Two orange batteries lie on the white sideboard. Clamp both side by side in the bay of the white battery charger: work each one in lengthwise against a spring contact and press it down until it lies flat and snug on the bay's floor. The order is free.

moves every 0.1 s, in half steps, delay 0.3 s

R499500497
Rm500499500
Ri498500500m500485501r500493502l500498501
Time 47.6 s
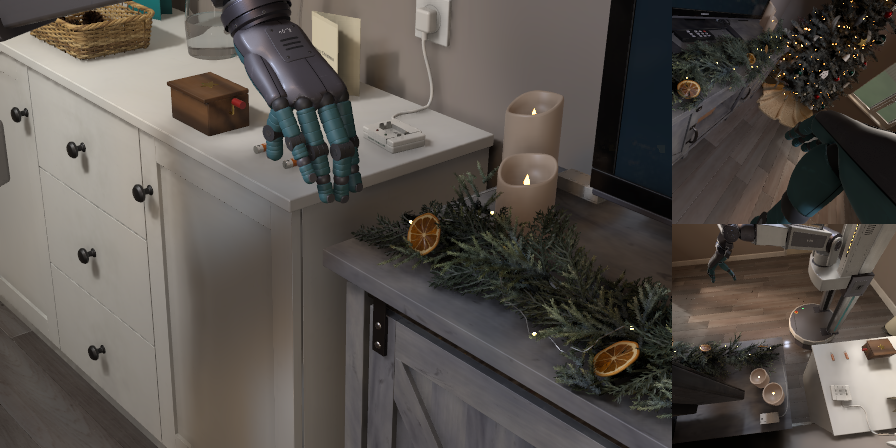C525 R495596496500600500563500422093t515490622i521603619m504605623r487605619l472601598e453553525

Ri496500500m500461494r500464501l501481507
Ri495500500m501443477r501442485l504457503
Rm502450466r503440464l509440482
Rm502471471r504463462l509453467
Rr503485473l507475471
Rm501497494r501498490l502495487
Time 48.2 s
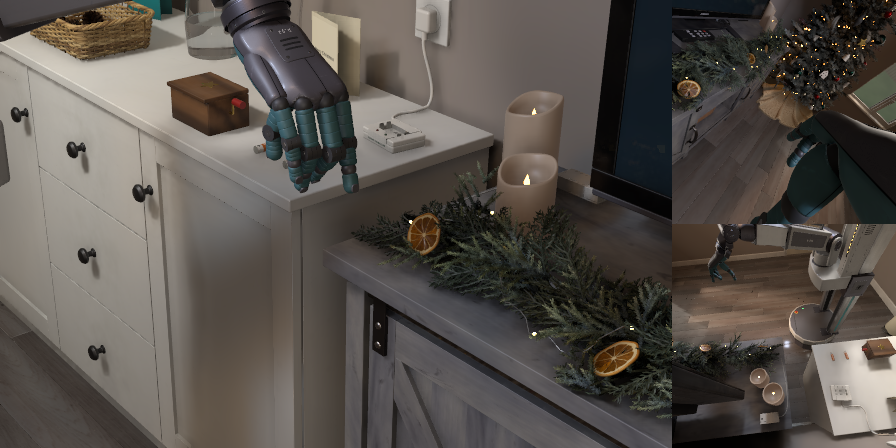C525 R495596496500600500563500422074t515490622i517603619m505555611r487557615l474570605e452553525

Rr500498494l502498494
R499502515t500504500i499497501
R497506543t500508500i499494502
R493510573t500510500i500491503
R492514596t500510500i500490503r500500499
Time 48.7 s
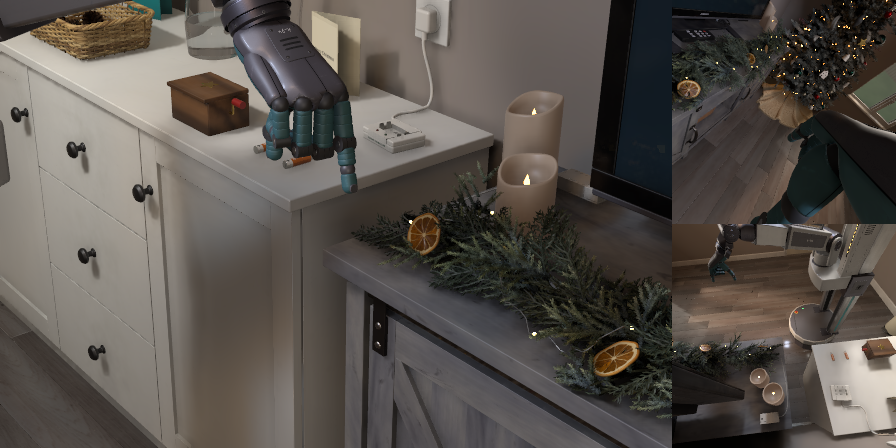C525 R495596496500600500563500422065t515490622i516603619m507537587r491532580l481533572e452553525

R492518609t500511500i500490502
R491520611t500511500i500490502
R491520611t500510500i500489501
R492520609t500507500i500489501
R492520609t500506500i500489500
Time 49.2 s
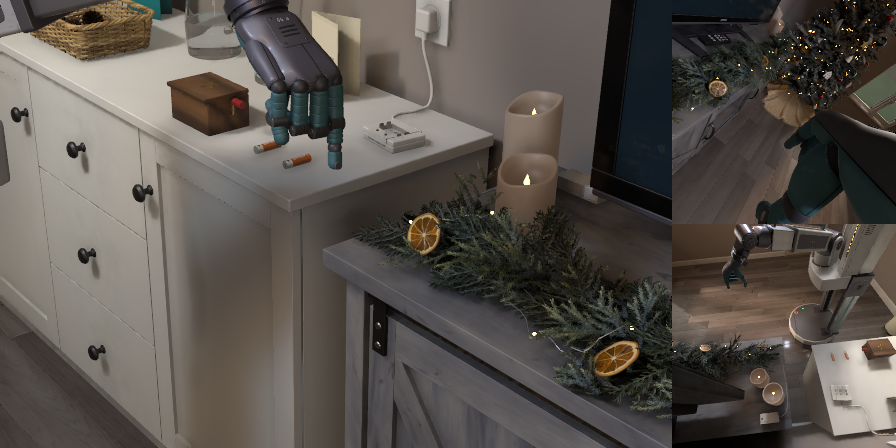C525 R493600520500600500563500422042t515505622i515589622m507537587r491531578l482532571e450556543

R494522609t500504500i500490500
R493522611t500505500
R492522609t500507500i500494500
R492524609t500508500i500495500
R493526607t500508500
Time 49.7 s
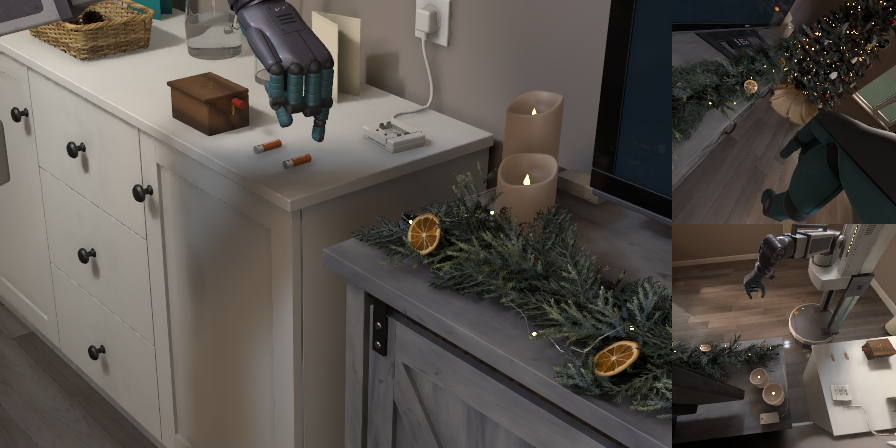C525 R491605550500600499563499422023t515516622i515572623m507537587r491531578l482532571e447561568

R494526609502498501500t500504500
R494526609t500500499i500499500
R493526607t500505498i500494499m500499498r500500498l501500499
R493528607t500503500i499500500m500500499r500500499l501500500
R492530609i500502500
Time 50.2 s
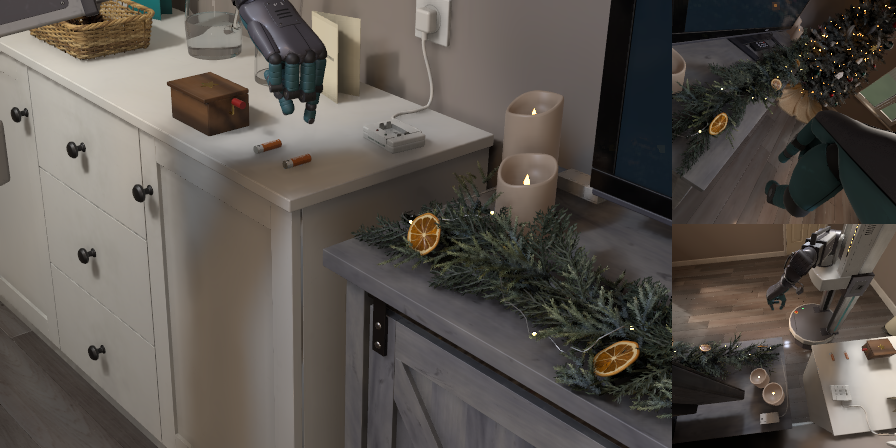C525 R489612580500600499563499422011t515526622i515567623m507537587r491531578l482532571e444567593

R493532607t500500501
R493532607
R495534606
R494536603
R494538603
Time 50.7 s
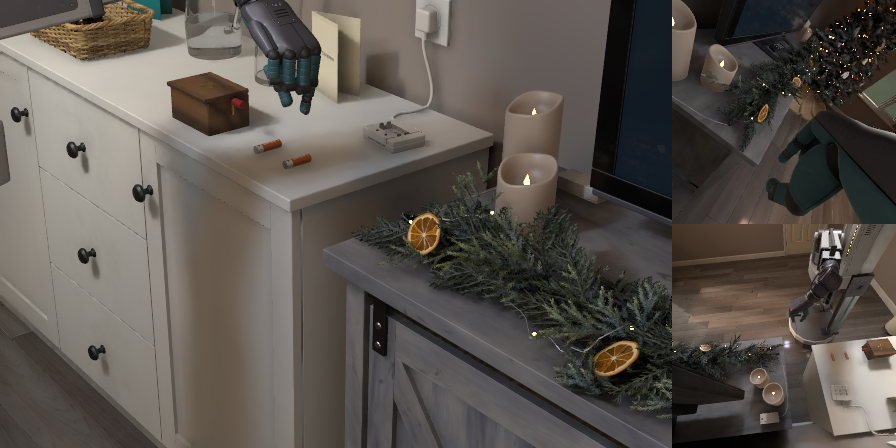C525 R487620609500600499563499422008t515528622i515567623m507536586r491531578l482532570e443573617

R493542605
R493546601
R494552597
R494558595
R494566589
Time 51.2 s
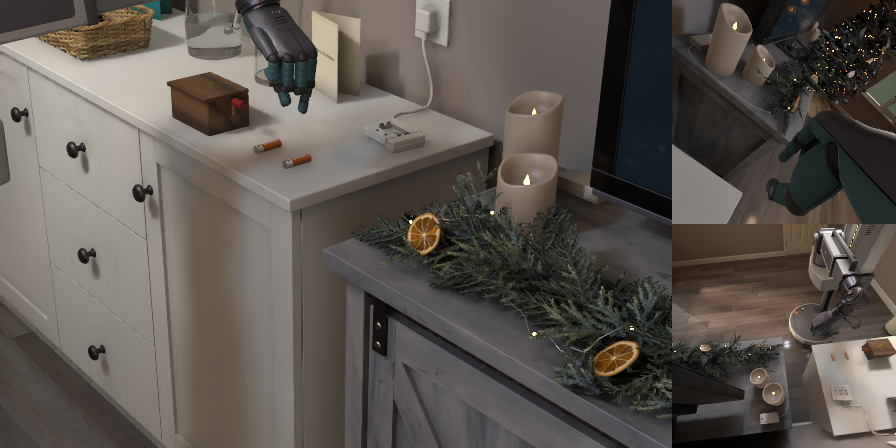C525 R485631638500600499563499423009t515528622i515567623m507536586r491531578l482532570e443582642

R494576578
R495574555
R497560528
R499536508
R500514500
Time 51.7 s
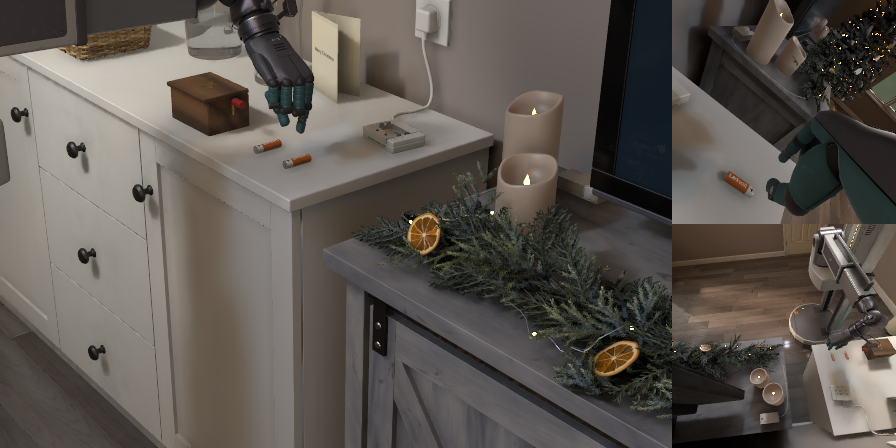C525 R484649662500600499563499423009t515528622i515567623m507536586r491531578l482532570e444596664

hold
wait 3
R499498496
R499496496
hold
hold
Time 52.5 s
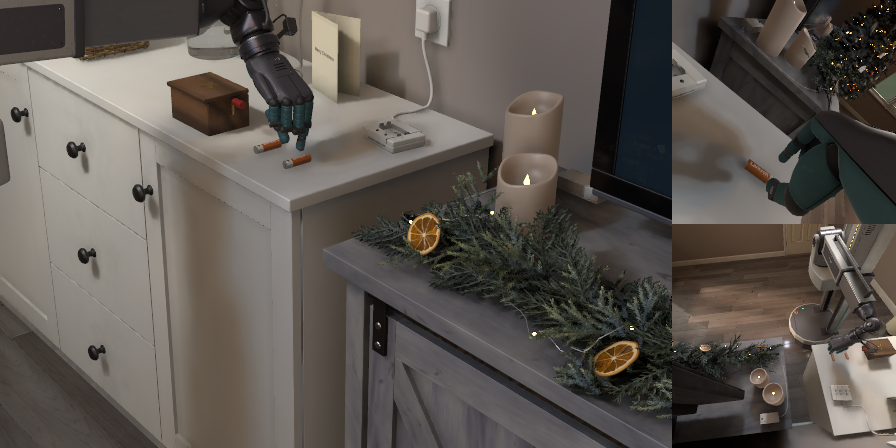C525 R484656664500600500563500423009t515528622i515567623m507536586r491531578l482532570e444603667

R501500498
R506508502
R508518507
R510522509
R508522509
R504518506
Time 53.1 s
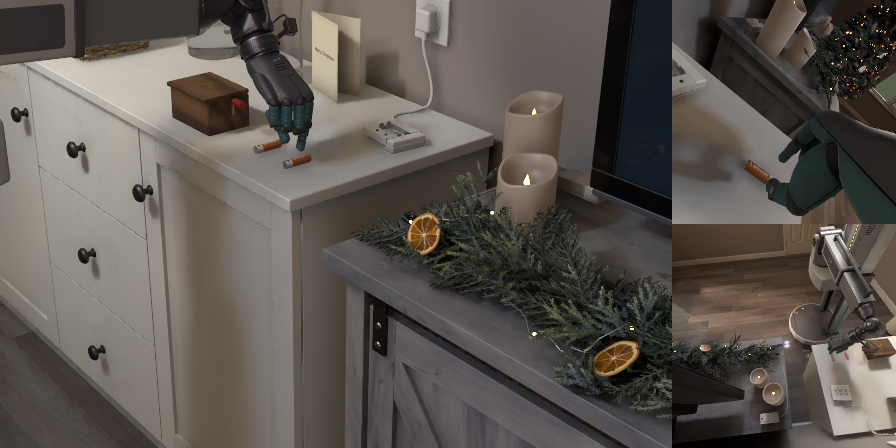C525 R484657665500600500563500423009t515528622i515567623m507536586r491531578l482532570e444604667

R502514501
R501512498
R501510496
R501508498
R499506497
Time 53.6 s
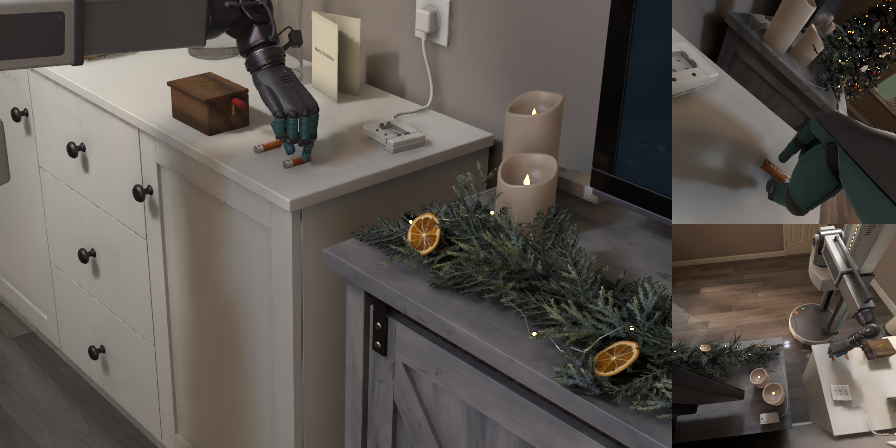C525 R486662667500600500563500423009t515528622i515567623m507536586r491531578l482532570e446609670

hold
hold
hold
Rt499504500
Rt499505500i500498500
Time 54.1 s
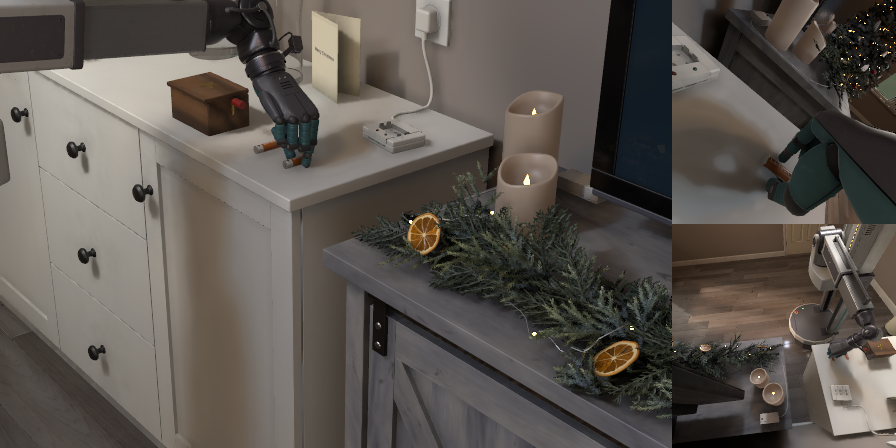C525 R486664667500600500563500423008t516528622i515567623m507536586r491531578l482532570e446610669

hold
Rt500505500i500497500
Rt500505500i500497500
Rt500505499i501496499
Rt500505499i501495499
Rt500505500i500499500
Rt500501499i499505501
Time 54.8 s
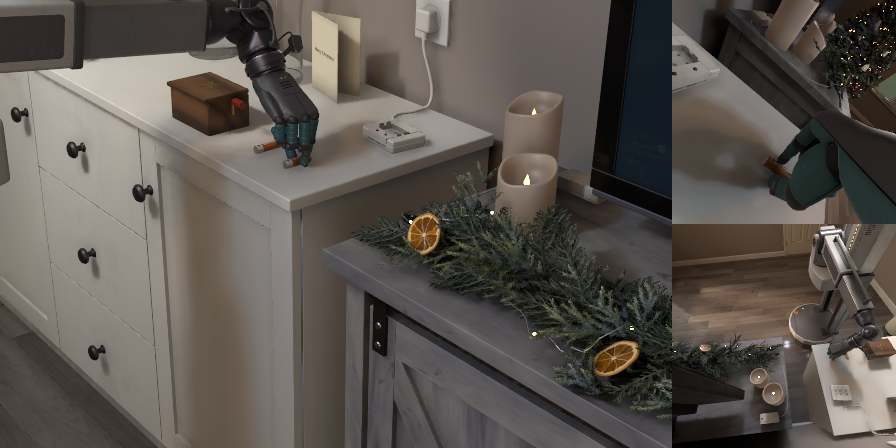C525 R486664667500600500563500423001t515534623i516564622m507536586r491531578l482532570e446610669

Rt501506498i500501500m500499499r500500498l501500499
R501500496t501509496i501494499m500498496r500499496l501499497
R501498498t501513496i502488498l502499496
Rm500498496r500499496l502499496
Rm500498496r500499496l502500496
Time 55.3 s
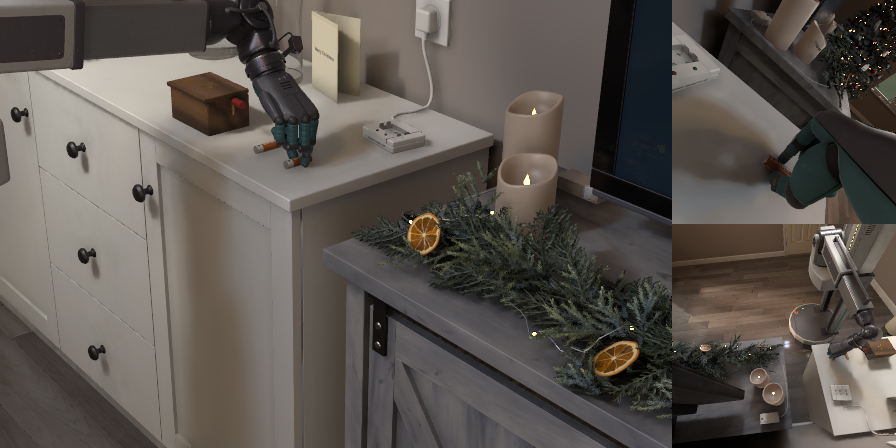C525 R486664667500600500563500423000t515538621i516564622m507536586r491531577l482532570e446610669

Rt501512496m500498496r500499496l501499496
Rm500499496r500499496l501499496
Rm500499496r500499496l501500496
R499494497t501511496i500491498m500499496r500499496
R499486497i500492498m500499496r500499496
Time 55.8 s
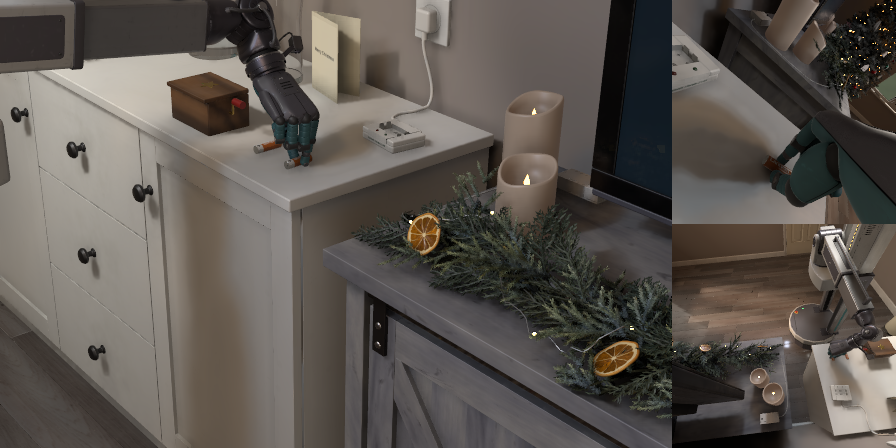C525 R486664667500600500563500423000t515538622i516562622m506533580r492530572l483530563e446610670

R504474499501492498500i501493498m500499496r500500496l500501498
R513464506503476497500t501510496m501499496r500500496
R527458515503460497500m501500496r500500496
R539460523503452497500
R550468529505448497500i501494498m500500497r500500497
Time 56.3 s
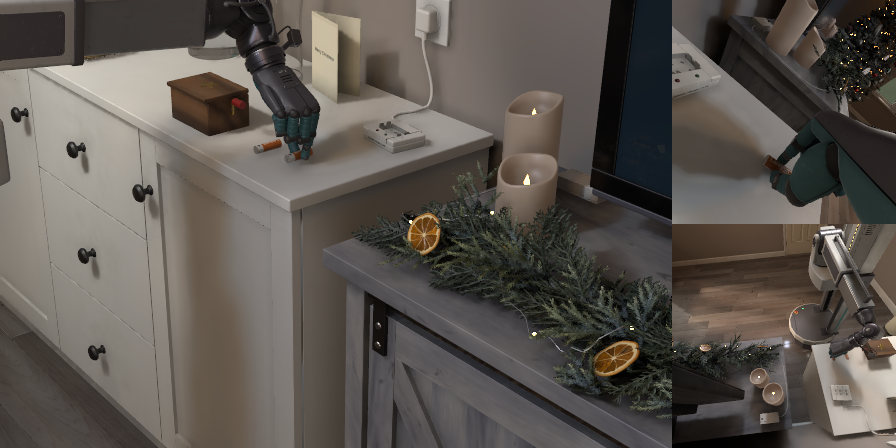C525 R487661667501600500567500426000t515538622i516562622m507532574r492529567l483531558e446608669

R555474532506444496500
R557478533506444496500
R556482535507446498500
R557486533507446498500
R558488536507446498500
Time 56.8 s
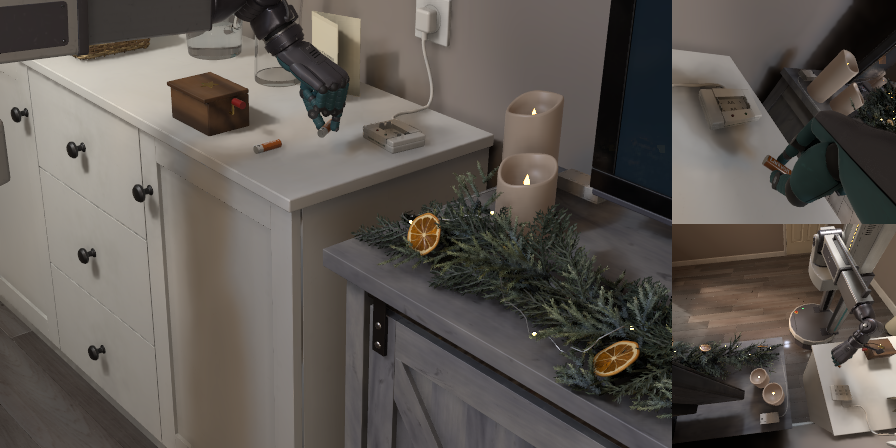C525 R498652675502600504593500463000t515538622i516562622m507532570r492528564l483531557e449601665

R558492536507446498500
R560496536508444501500
R560500534508444501500
R560506534508446501500
R550514529506452500500
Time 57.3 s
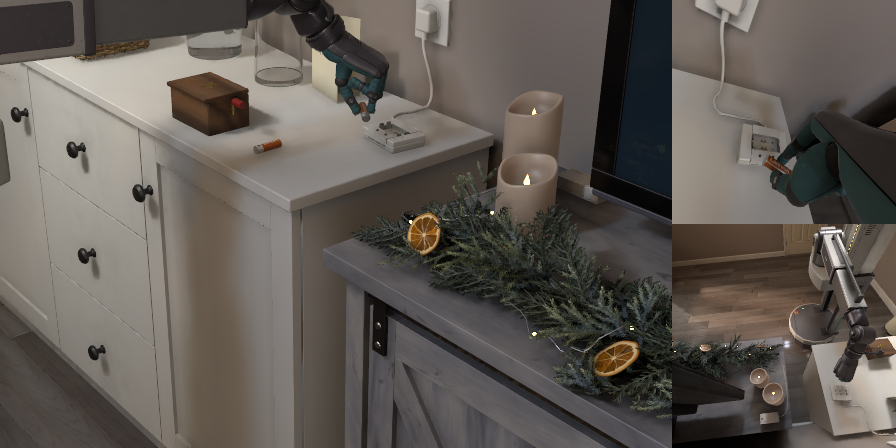C525 R513650685499600509599500512000t515538622i516562622m507532570r492528564l483531557e463598660

R532518517504464501500
R515516507504478501500
R504508501
hold
Rt502510496
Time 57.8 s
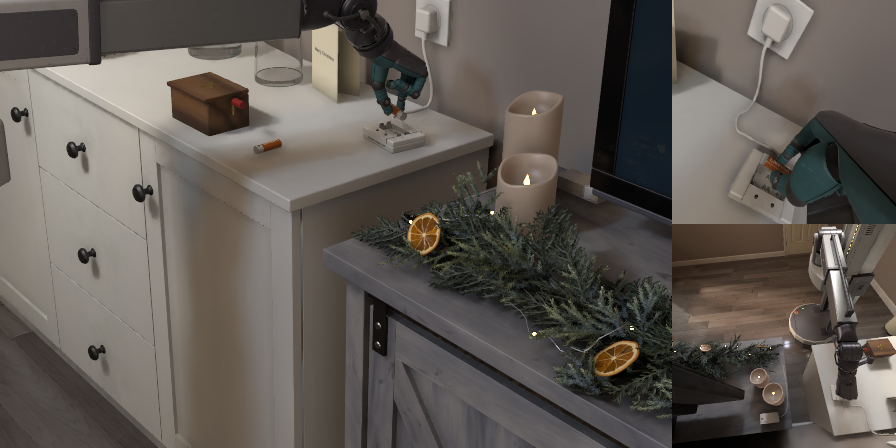C525 R525653693493599511586500551000t515538622i516562622m507532570r492528564l483531557e483601658

hold
R501502496
R501508496
R501512498
R501512498
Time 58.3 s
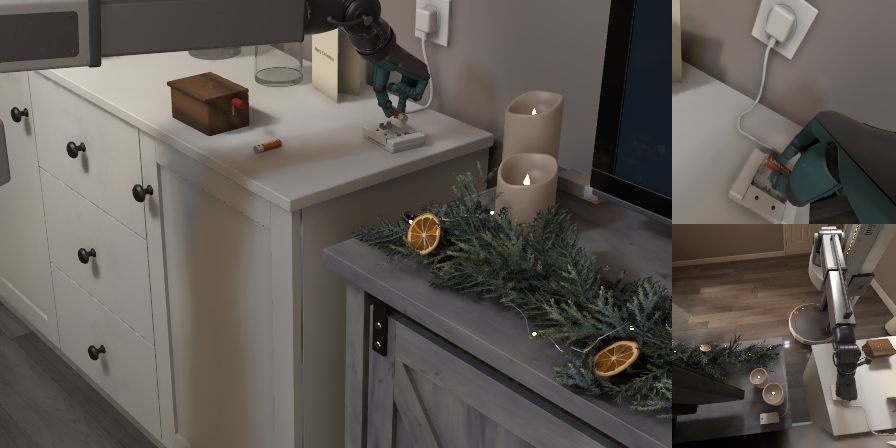C525 R525654693493599512585500553000t516539622i516562622m507532570r492528564l483531557e485602657

R501510496
R501506496
R501504496
R501502496
R502500494
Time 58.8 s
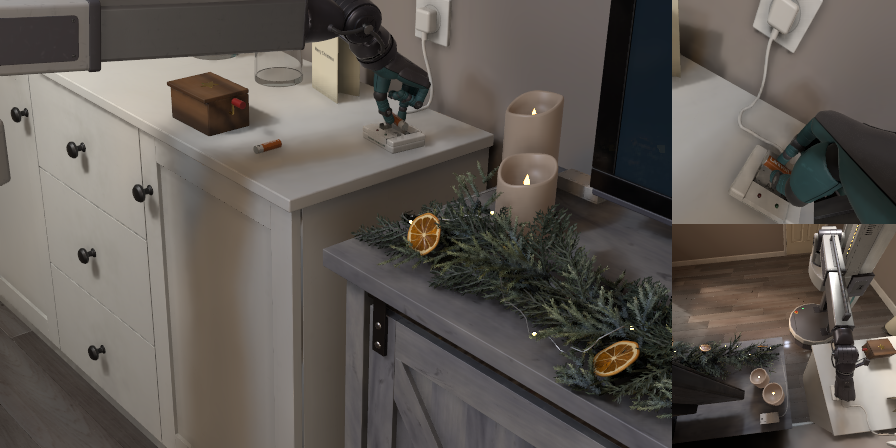C525 R526657693493599512585500553000t516539622i516562622m507532570r492528564l483531557e485605657

R502498492
R502500492
hold
R501502496
R501502496
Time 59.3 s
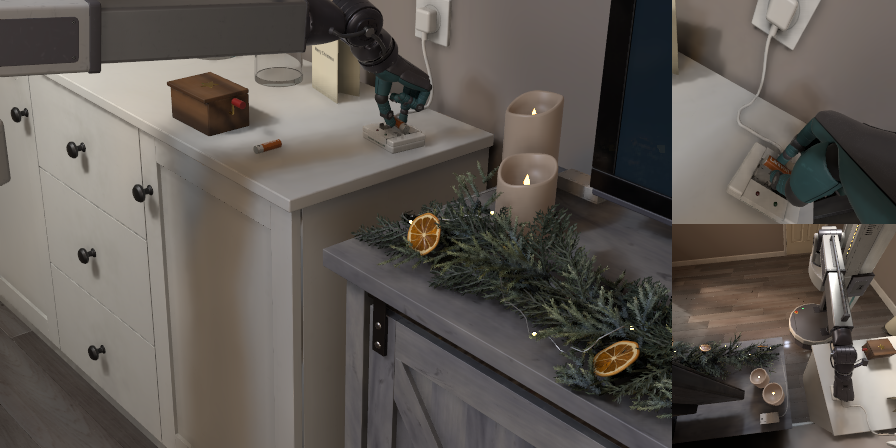C525 R526658692493599512585500553000t516539622i516562622m507532570r492528564l483531557e485606657

hold
hold
hold
Rt501505498i500497499r500500499
Rt499500500i500501500r500500501l499500500
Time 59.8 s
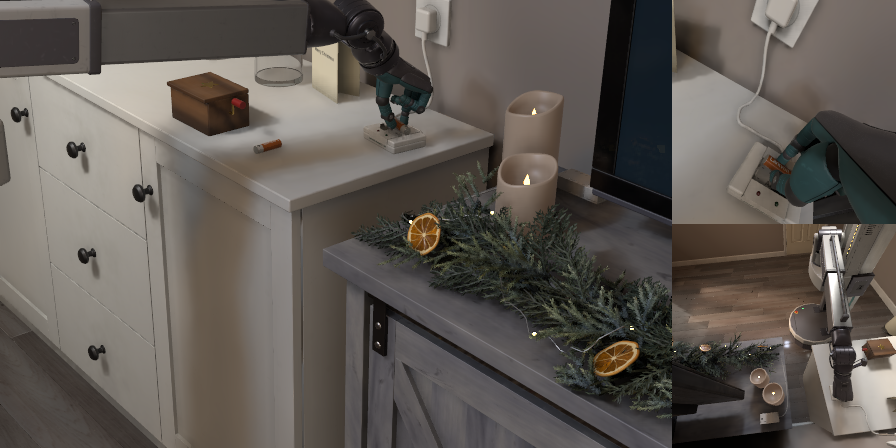C525 R526658692493599512585500553000t516539622i516562622m507532570r492528564l483531557e486607656

Rt500499500r499500500l500500499
Rt500499500r500500499l501500500
Rt500499500i500500501r500500499l501500500
Rt500499500i500501500
Rt500495500i499504501m500500501r500500501l500500501
